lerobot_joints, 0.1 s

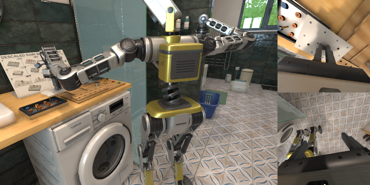R joints 149 88 -110 133 -60 116 -128, 241 -329 1130, 0 0 -100, 0 -100 0, 110. L joints -43 62 68 95 70 -111 38, 212 617 976, 0 0 -100, 88 -48 1, 12. Torso joints 430. Base. Camera -689 356 1257, 90 -23 -37, -25 -97 -2
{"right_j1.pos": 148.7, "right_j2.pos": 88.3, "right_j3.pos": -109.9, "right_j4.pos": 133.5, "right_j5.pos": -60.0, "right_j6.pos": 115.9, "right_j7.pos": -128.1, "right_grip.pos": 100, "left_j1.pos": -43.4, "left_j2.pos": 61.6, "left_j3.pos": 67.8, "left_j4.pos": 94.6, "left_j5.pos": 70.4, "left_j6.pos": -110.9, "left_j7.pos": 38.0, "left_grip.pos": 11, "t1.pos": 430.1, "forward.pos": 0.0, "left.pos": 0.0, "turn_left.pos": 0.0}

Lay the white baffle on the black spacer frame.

{"right_j1.pos": 148.7, "right_j2.pos": 88.3, "right_j3.pos": -109.9, "right_j4.pos": 133.5, "right_j5.pos": -60.1, "right_j6.pos": 115.9, "right_j7.pos": -128.1, "right_grip.pos": 100, "left_j1.pos": -44.6, "left_j2.pos": 59.1, "left_j3.pos": 69.9, "left_j4.pos": 92.7, "left_j5.pos": 68.0, "left_j6.pos": -110.6, "left_j7.pos": 33.4, "left_grip.pos": 0, "t1.pos": 430.1, "forward.pos": 0.0, "left.pos": 0.0, "turn_left.pos": 0.0}
